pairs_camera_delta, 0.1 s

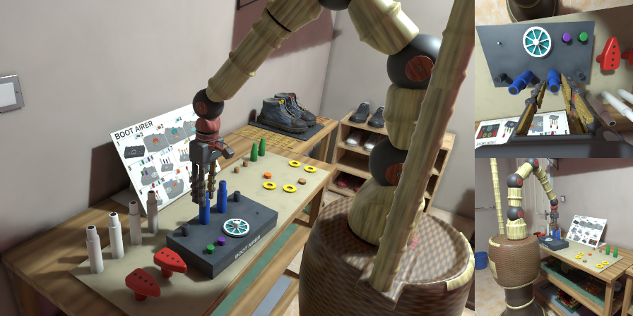R -96 109 1052, -7 90 43, -62 30 -73, 36. Camera 741, 6 -89 -45

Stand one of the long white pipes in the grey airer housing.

position x=+0 y=-3 z=-2
